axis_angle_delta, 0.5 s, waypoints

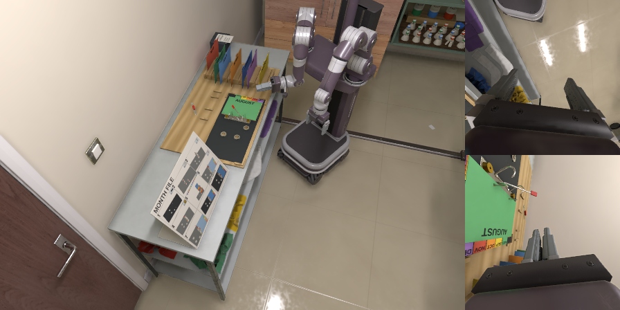R 453 -155 157, 85 -52 -8, 22 20 96, 9. L 403 230 113, 0 0 -100, 0 100 0, 94. Base. Camera 1416 864 1482, -34 -47 -81, -75 65 -6

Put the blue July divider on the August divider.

right position: 2.6 -14.8 10.6; rotation: -0.75 0.41 0.53 34.8; gripper: 2.0
left position: 0.0 -0.1 0.0; rotation: 0.89 -0.46 0.03 0.1
base: 0.0 0.0 0.0
